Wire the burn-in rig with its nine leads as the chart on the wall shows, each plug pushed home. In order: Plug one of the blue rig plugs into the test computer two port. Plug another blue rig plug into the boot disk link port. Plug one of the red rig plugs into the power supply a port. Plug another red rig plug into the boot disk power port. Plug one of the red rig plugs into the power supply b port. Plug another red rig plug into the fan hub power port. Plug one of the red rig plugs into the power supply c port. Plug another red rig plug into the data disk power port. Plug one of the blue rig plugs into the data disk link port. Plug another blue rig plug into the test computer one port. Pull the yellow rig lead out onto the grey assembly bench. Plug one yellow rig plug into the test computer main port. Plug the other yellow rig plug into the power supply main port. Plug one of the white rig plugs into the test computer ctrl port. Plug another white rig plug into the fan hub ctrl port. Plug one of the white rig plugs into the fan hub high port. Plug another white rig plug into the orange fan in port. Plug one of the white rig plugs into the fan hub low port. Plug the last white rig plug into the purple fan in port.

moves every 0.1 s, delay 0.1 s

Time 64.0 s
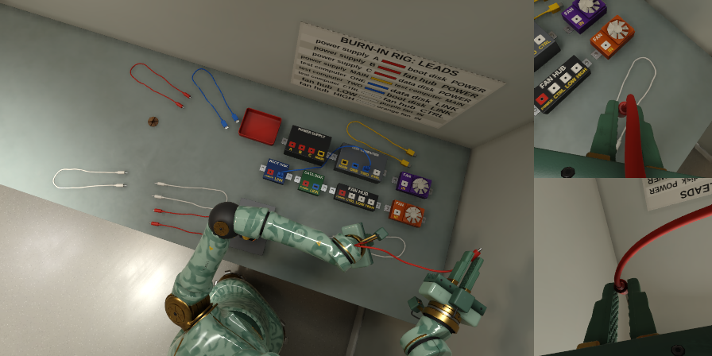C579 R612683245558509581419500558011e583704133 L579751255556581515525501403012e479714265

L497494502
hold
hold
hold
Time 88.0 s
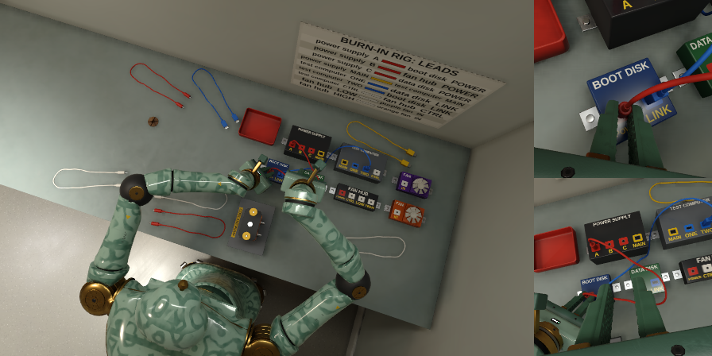C579 R533747303517584552595500469021e563739226 L509804316548581535559500419012e414740288

L500499499
hold
hold
hold
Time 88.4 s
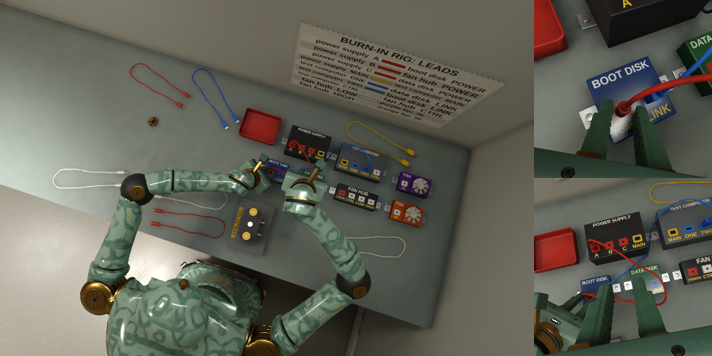C579 R533747303517584552595500469021e563739226 L509804316547582534559500419022e414740288

L495488497
L488476492500501501500
L479465485500503504500e481470496
L473462479500505509500
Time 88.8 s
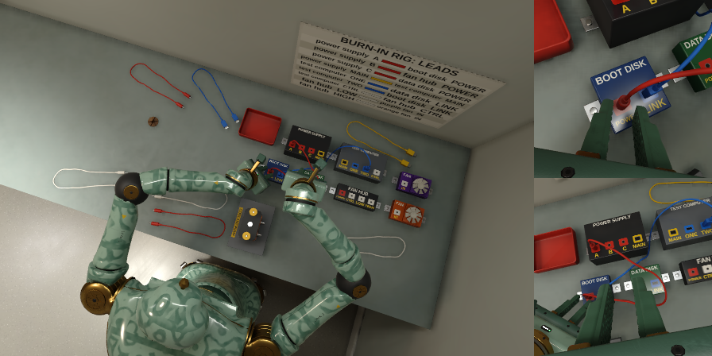C579 R533747303517584552595500469021e563739226 L505798314546582533558500419022e411737288

L469464475500507514500
L468470474500509517519
L468478476500510518500
L470484479500510518500
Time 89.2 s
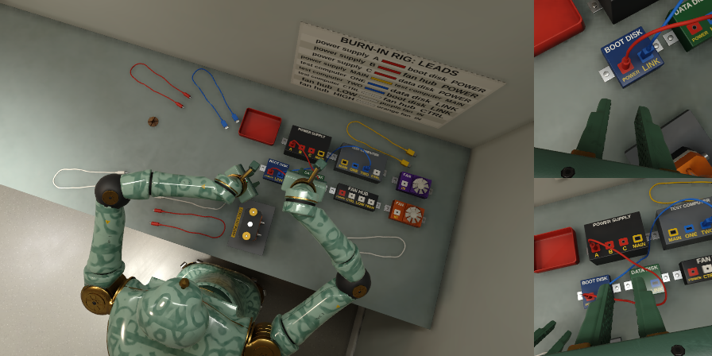C579 R533747303517584552595500469021e563739226 L492783303531590529546513412041e404721283

L470488481500510519500
L469490481499510519500
L469491482499510519500
L468492483500510519500
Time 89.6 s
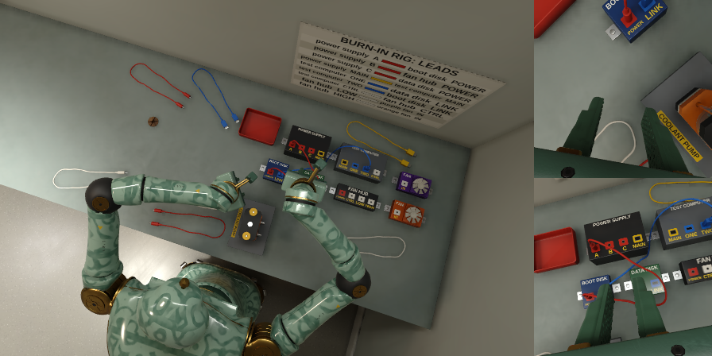C579 R533747303517584552595500469021e563739226 L481779296514596526531521407041e402716280

L467494484500510519500
L467496484499509519500
L466498485499509519500
L466499486499509519500
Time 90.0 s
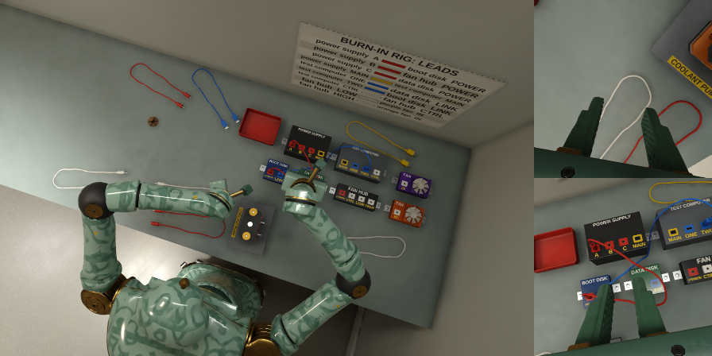C579 R533747303517584552595500469021e563739226 L468777290492596525512526404041e401711276

L466500487499509519500
L466502487499509519500
L465504487499509519500
L465505488499509519500
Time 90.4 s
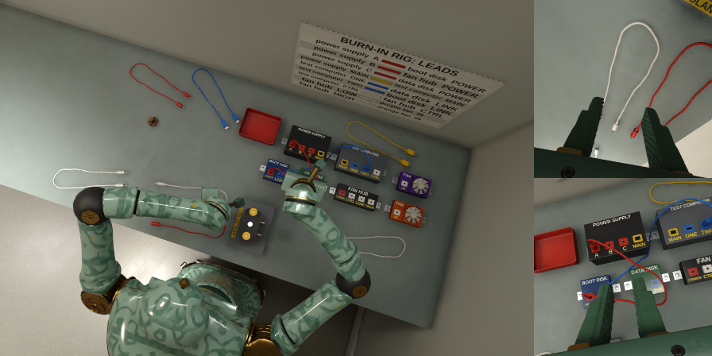C579 R533747303517584552595500469021e563739226 L454777284471592527493526404041e401707273

L465506488499509519500
L465507489499508519500
L465508489499508519500
L466509490498508519500
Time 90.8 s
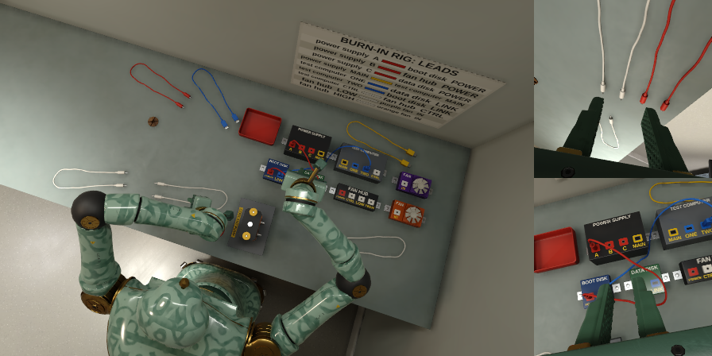C579 R533747303517584552595500469021e563739226 L440780280452582531475520405041e402704270

L467510490498508519500
L467512490498508519500
L467516490498508519500
L469520491498507518500
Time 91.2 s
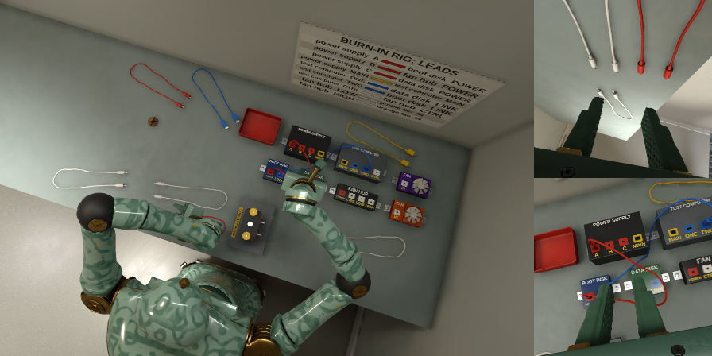C579 R533747303517584552595500469021e563739226 L426785276436568535459509409041e405703269

L478524493498505513500
L488524496499503507500
L496516498
L499506499
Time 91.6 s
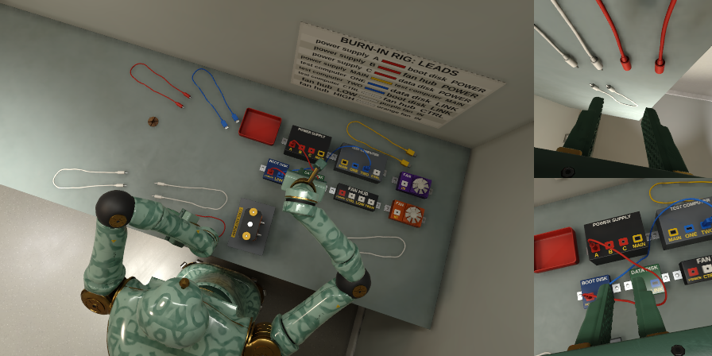C579 R533747303517584552595500469021e563739226 L418795274428557539453500412041e413709271

hold
hold
L494503503500496500491
L488507507500491500500
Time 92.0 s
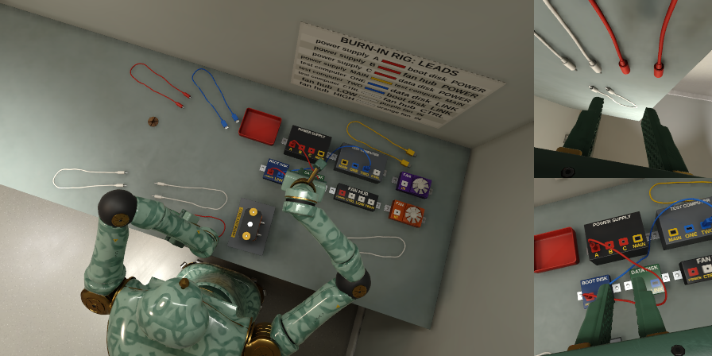C579 R533747303517584552595500469021e563739226 L418795274428557539453500412041e414710272

L483512510500486500500
L481516510500483500500e487515517
L482518509500483500500e487518518
L485519507500485500500
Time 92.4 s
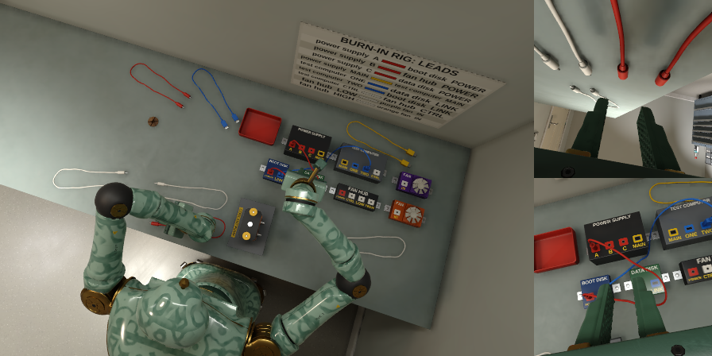C579 R533747303517584552595500469021e563739226 L411801278421557522472500404032e410714277

L489520505500490500500
L493519504
L497515502
L499510501
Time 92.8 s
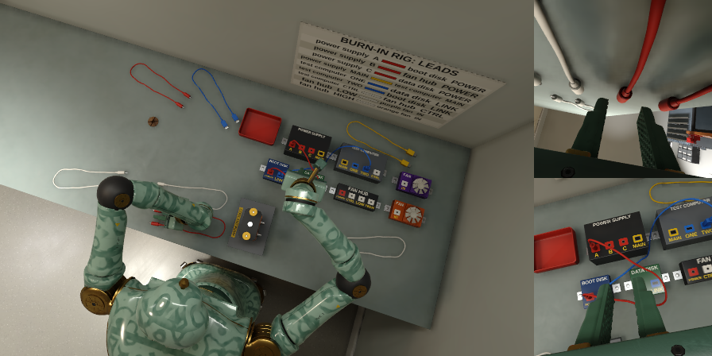C579 R533747303517584552595500469021e563739226 L407809280419557513484499401032e407721282

L500505500
hold
hold
hold
L500503499
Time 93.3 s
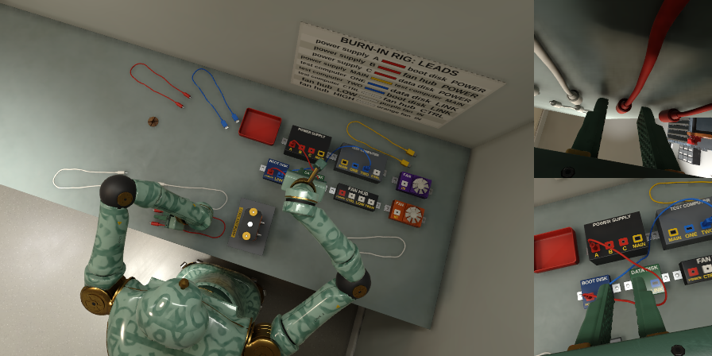C579 R533747303517584552595500469021e563739226 L407811280419557513484500401032e408724284

L499506499
L499505500
hold
hold
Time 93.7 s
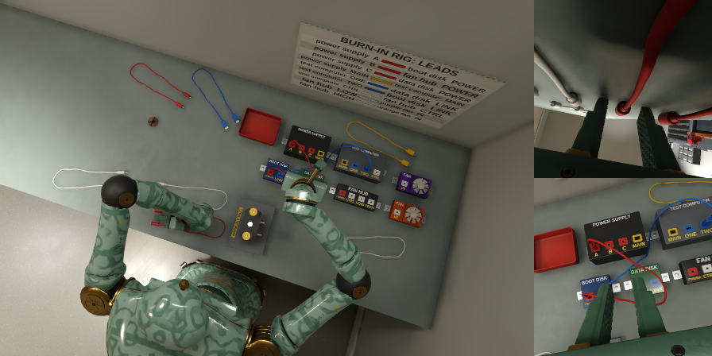C579 R533747303517584552595500469021e563739226 L407812280419556513484500401032e408724284

L499502500
L499501500500500498468
hold
hold
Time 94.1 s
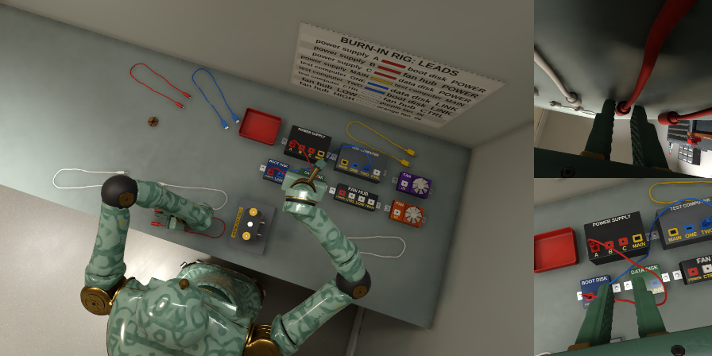C579 R533747303517584552595500469021e563739226 L407812280419557513484500401012e408724284

hold
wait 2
R499500499500500500540 L500487500
R499500499500500500540 L501473501499501499500
R500499499500500500540 L505458501497503498500e483469485
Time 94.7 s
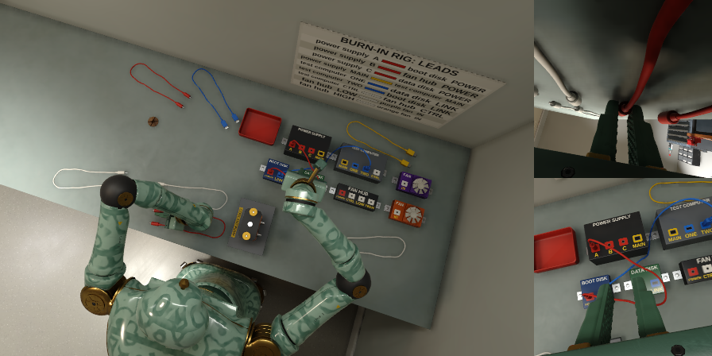C579 R533747303517584552595500469023e563739226 L407810280419557513484500401011e407723283

R500499499500500500536 L508451501495507497500e478466481
L510453502494512495500e475469481
L510461503494515494500e474476484
L510468503494517493500e473484489
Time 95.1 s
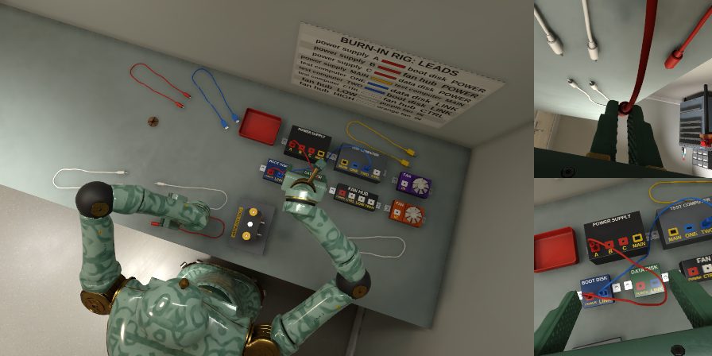C579 R533747303517584552595500469090e563739226 L410792281424563518474496404011e398709276

L509473503495518493500e472490492
L509476503496518493500e472494494
L509479503497518492500
L510479503498519492500
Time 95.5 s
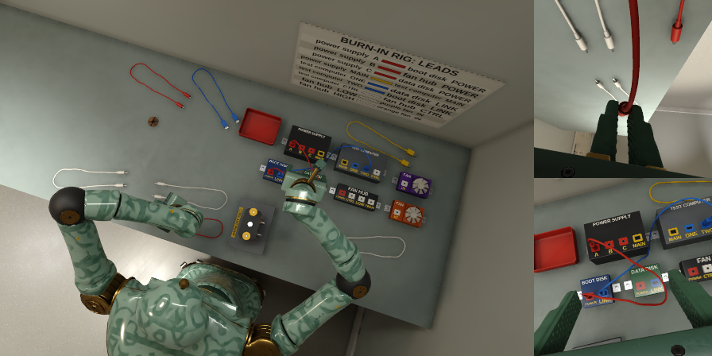C579 R533747303517584552595500470090e563739226 L414780282437572530450493414011e387704272

L509478503499519492500
L510478503500518492500
L510478503501518492500
L510478503502518493500
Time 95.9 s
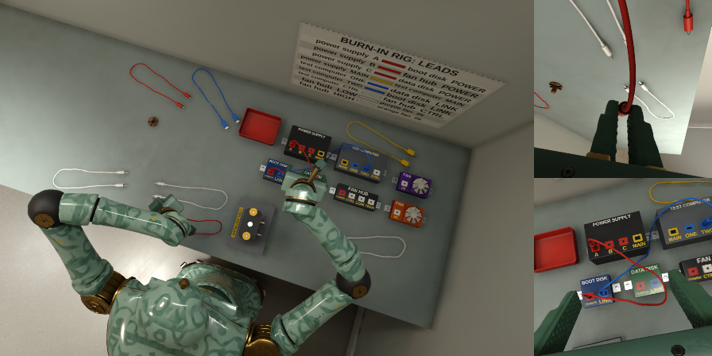C579 R533747303517584552595500469090e563739226 L418771284457579543428499430011e375705271

L510477503502519493500
L510477502503519493500
L510477502504518493500
L510477502505518494500
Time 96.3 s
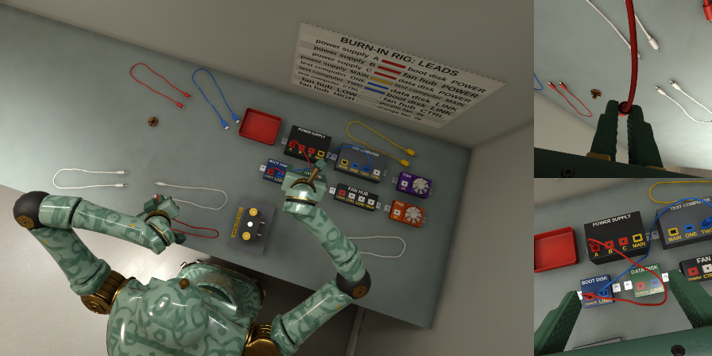C579 R533747303517584552595500469090e563739226 L422762285478581555413509452012e365708270

L510477502505519494500
L510477502505519495500
L509477502506519495500e486518506
L509477502507518496500e488519508
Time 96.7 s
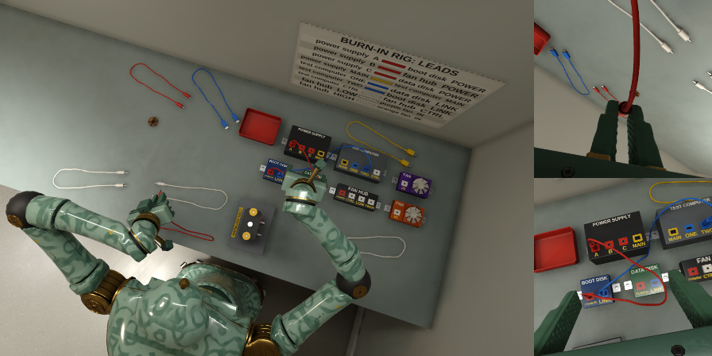C579 R533747303517584552595500469090e563739226 L426752286501577563404519478012e357713271

L509477502507518496500e489519508
L508477501507519497500
L508477501507519498500
L507478501508519498500
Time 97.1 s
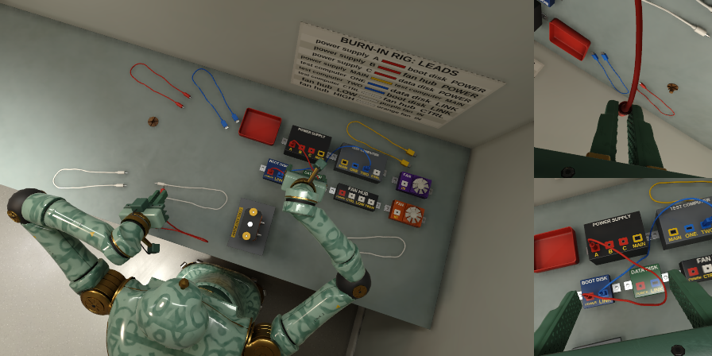C579 R533747303517584552595500469090e563739226 L430743287522570567403525506012e352721274

L507478501508518498500
L507478500508518499500
L506478499508519500500
L506478499508519500500
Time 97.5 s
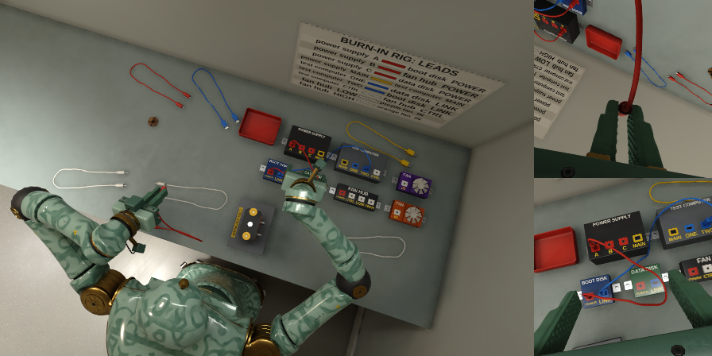C579 R533747303517584552595500469090e563739226 L433734287541562566409524534012e349728277

L505479500508519500500
L505479499508519501500
L504479499508519502500
L504478498508518502500
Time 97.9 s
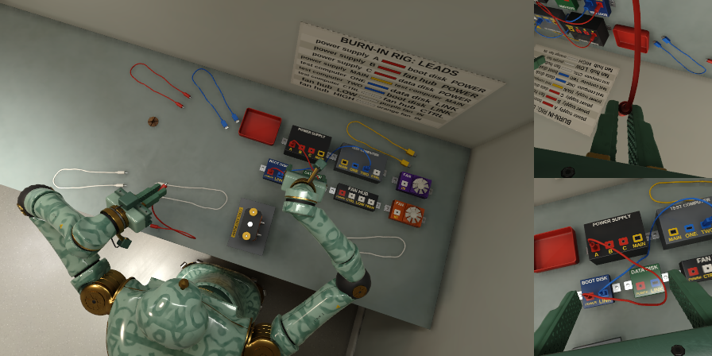C579 R533747303517584552595500469090e563739226 L435725287558556559422518560012e349735279

L503477498508518503500
L503475498508518503500
L502472499508518504500
L500471499507517504500
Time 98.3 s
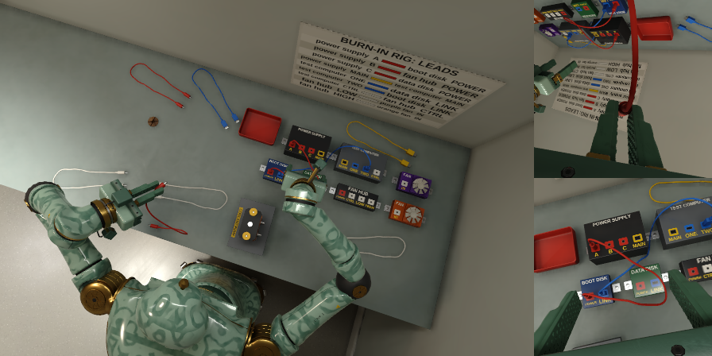C579 R533747303517584552595500469090e563739226 L436715287570552548440507580012e352738282

L499470499507515504500
L498470499506511503500
L497472499505508503500
L497477500503505502500
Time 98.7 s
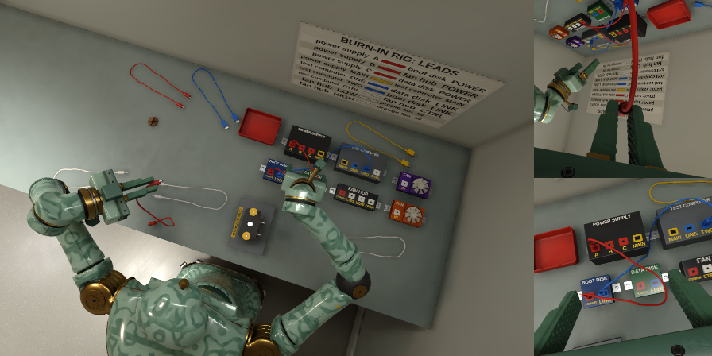C579 R533747303517584552595500469090e563739226 L436703286576552538458496591012e357734283

L497481500502503502500
L496483500
L496484500501501501500
L496484500
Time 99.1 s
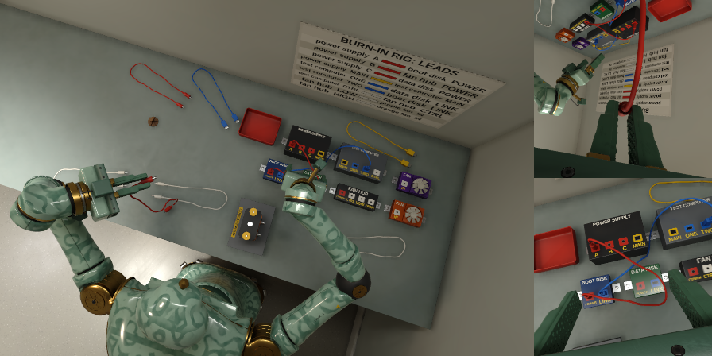C579 R533747303517584552595500469090e563739226 L435695287577554535463492593012e359728282

L496484500501500500500
L497487500
L497490500
hold
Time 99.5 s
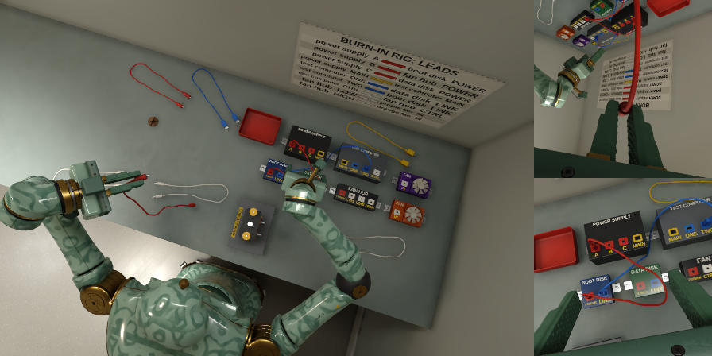C579 R533747303517584552595500469090e563739226 L433689287577554535464491593011e361724280

L499498499
hold
hold
hold
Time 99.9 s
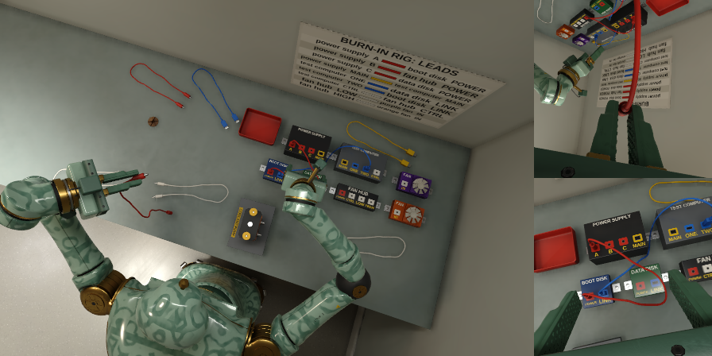C579 R533747303517584552595500469090e563739226 L433688287577554535464491593011e361723280

R493501500500498500500
R475506503499491500500e495497505
R448515504497480499500e488494512
R421524502496470497500e482494518
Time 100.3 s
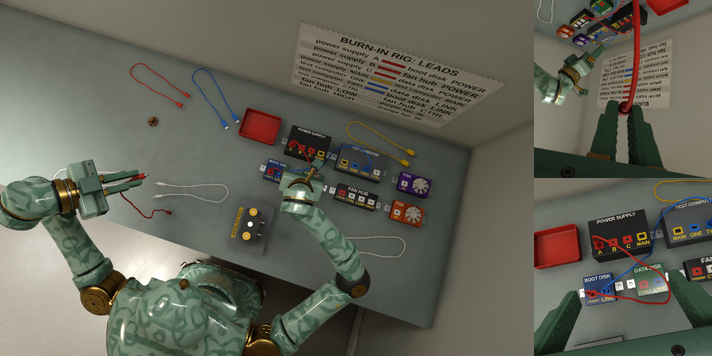C579 R529749303514584552597500474090e563739227 L433688287577554535464491593011e361723280

R400533495495461496500e475492523
R387542483495455497500e470492525
R384548469495451498500e467493525
R390552455494451499500e465492523
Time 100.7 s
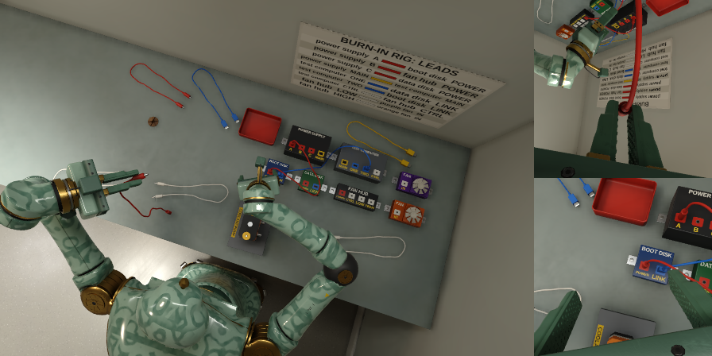C579 R491762301493587548597494525090e553736236 L433688287577554535464491593011e361723280

R404552446494453499500e465494521
R422547443495458500500e467494517
R442539447495466501500e474497513
R462529458496475502500e481497508
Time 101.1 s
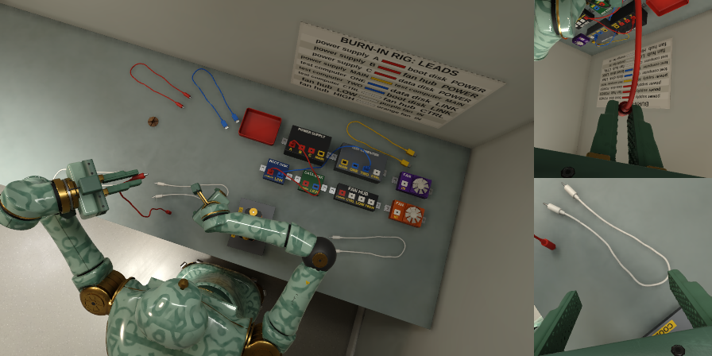C579 R451783281470591528561496579090e538733244 L433688287577554535464491593011e361723280

R479517473497485502500e489498504
R492506488
R498501496
hold
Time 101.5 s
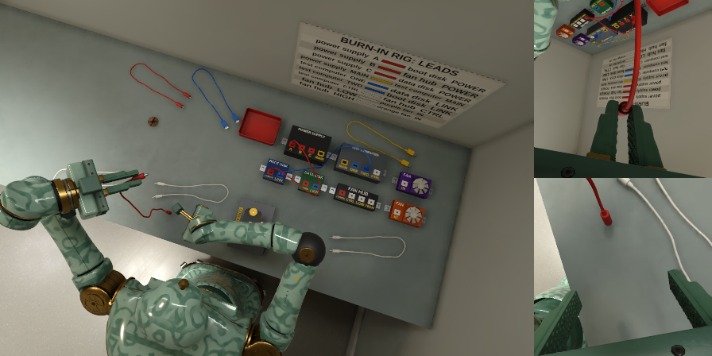C579 R441791269463591517541500591090e532731247 L433687287577554535464491593011e361723280

hold
R492507502501500502460 L500499499
R484515504502500503460
R474523508503500505466
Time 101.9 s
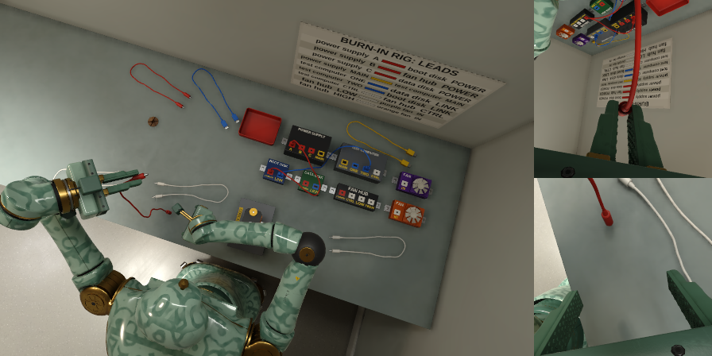C579 R440792269462591517541500591073e532732247 L433687287577554535464491593011e361723280

R467525511503500507500
R465523511503500506500
R468518511
R473513509501500502500
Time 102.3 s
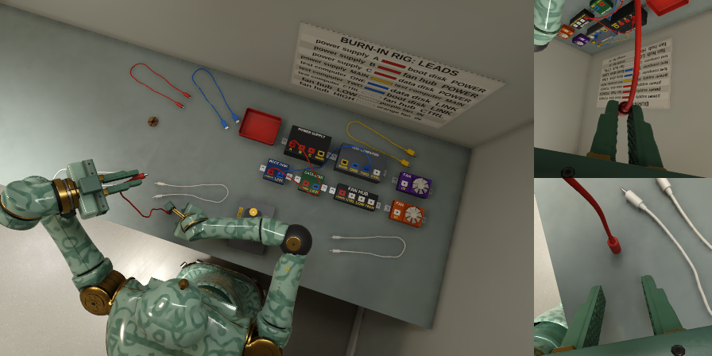C579 R427802273455587520540500591039e523741253 L433688287577554535464491593011e361723280

R479508508
R486504506
R491502504
hold
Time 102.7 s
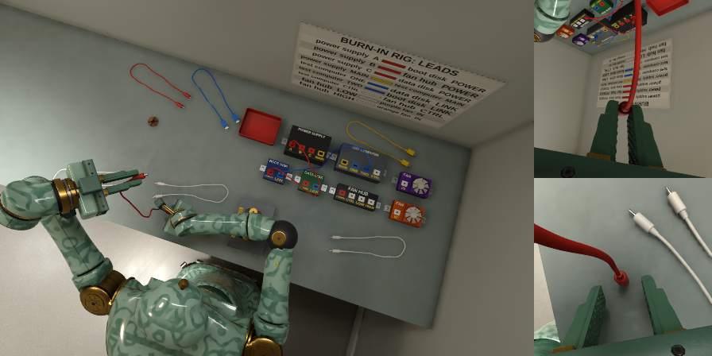C579 R418806277454586520540500591039e515746256 L433688287577554535464491593011e361723280

hold
R500499500
hold
hold
R499502500500500499500
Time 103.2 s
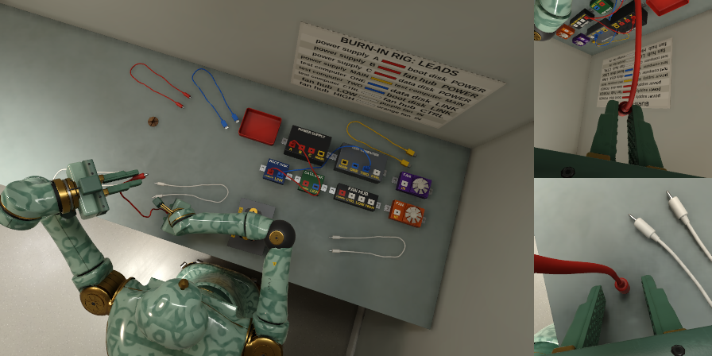C579 R417807277453586520540500591039e514746256 L433688287577554535464491593011e361723280

R498504500500500498461
hold
hold
R501500500
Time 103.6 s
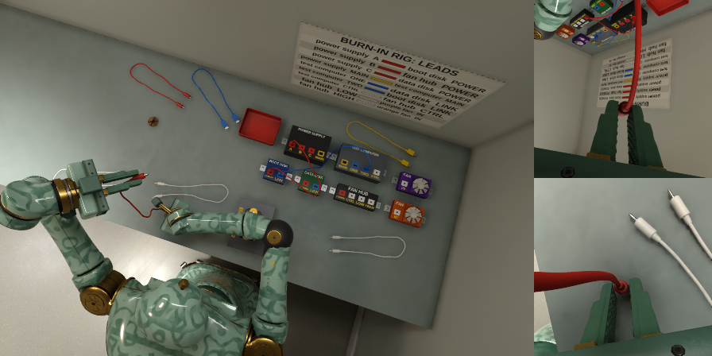C579 R416808277455587520540500591012e512746256 L433688287577554535464491593011e361723280

hold
hold
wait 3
R500501499
hold
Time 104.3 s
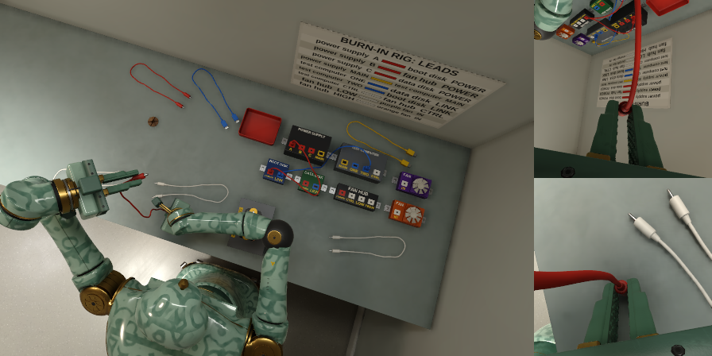C579 R417808277455587520540500591011e513746256 L433687287577554535464491593011e361723280

hold
R500488500 L502502501497497499500
R502474501499501500500 L504504502493494498500
R513461507500505500500 L505507502489492497500
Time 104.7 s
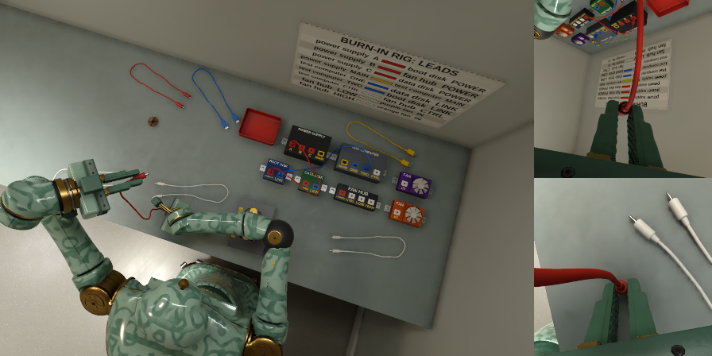C579 R417805277455587520541500591011e513746256 L433688288576554536461494592011e361723280

R525457513501509500500 L506508503487490497500
R537460520501513501500 L508510504485488496500
R544468524501517501500 L508510505485487496500
R547473526502518501500 L508510505485488496500
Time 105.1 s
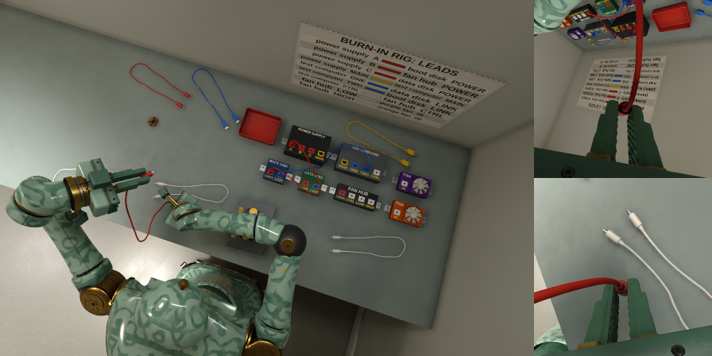C579 R428789284458586527553500585011e520735252 L436692289574557536448514585012e360723279

R548474526502518500500 L507510504486488496500
R549474526501518500500 L507510503486487496500
R549475526501518501500 L507510503486487496500
R549475526502518501500 L507510504486487496500
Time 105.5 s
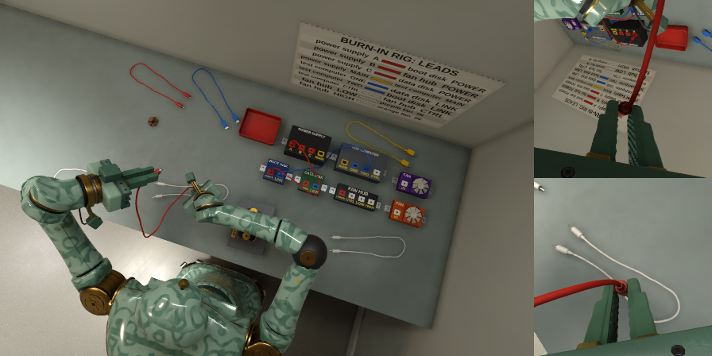C579 R448778295465585539573499568011e533728245 L439696291571560537436533569012e359722279

R549475526502519501500 L507510504486487495500
R549475525502519500500 L507510504486487495500
R549475525502518500500 L507510504487487496500
R549475525502518500500 L507510504487487496500
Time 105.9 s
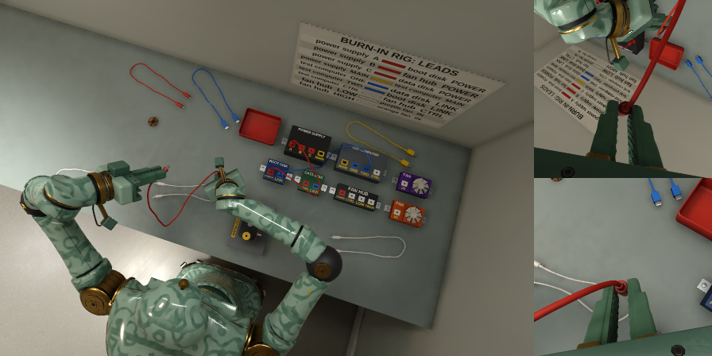C579 R469768306476584549589498546011e541724238 L442701293568563537428550547012e359722279

R550475525501518501500 L508510503487487496500
R550475525502518501500e504490490 L507511503487486495500
R550475525502518500500 L507511503487486495500
R550475525502519500500 L507511504487486495500
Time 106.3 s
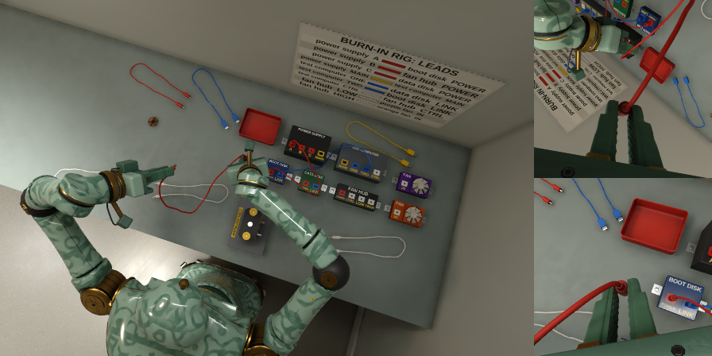C579 R489758317488582555598499522011e545721233 L446706295565566538424562522012e360721278

R548475524502518501500 L507510503487486495500
R540479519502515500500 L507510503488486495500
R530484514501511500500 L506510503488486496500
R516491508501507500500 L506511503488486496500
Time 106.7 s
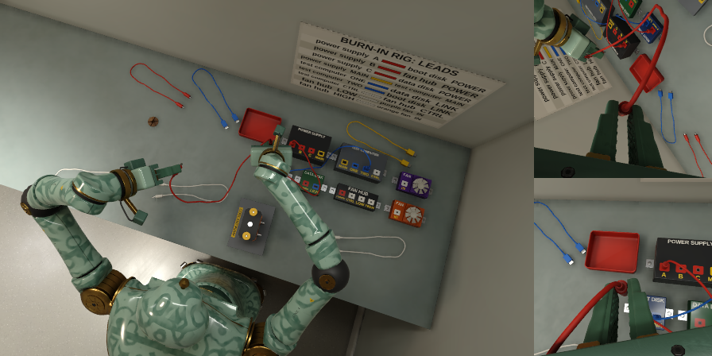C579 R509748327501581558600500497011e544718233 L449711297561569539428569492012e361720278

L507511503488485495500
L507511502488485495500
L507511502488485495500
L507511503489485495500
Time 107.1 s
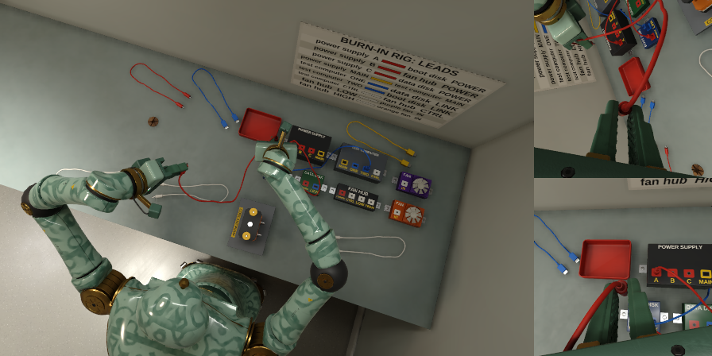C579 R510747328503581559600500495011e543718233 L451715298558571539436570468012e362719278

L507511503489485495500
L506511502489485495500
L506511502489485495500
L507511503489485495500
